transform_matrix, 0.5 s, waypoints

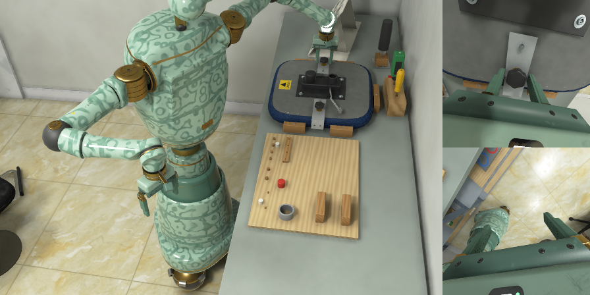R 358 -407 202, -1 0 -100, 0 -100 0, 110. L 179 733 88, 0 1 -100, -88 -48 0, 48. Base. Camera 1296 -1010 1367, -55 51 -66, 72 69 -6
right matrix: 1.000 0.003 -0.007 0.358 0.003 -1.000 0.001 -0.407 -0.007 -0.001 -1.000 0.202; gripper: 0.110
left matrix: 0.482 -0.876 -0.004 0.179 -0.876 -0.483 0.006 0.733 -0.007 0.000 -1.000 0.088; gripper: 0.048
base: 0.000 0.000 0.000

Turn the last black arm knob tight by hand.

left matrix: 0.999 0.051 0.003 0.178 0.051 -0.999 0.003 0.732 0.003 -0.003 -1.000 0.088
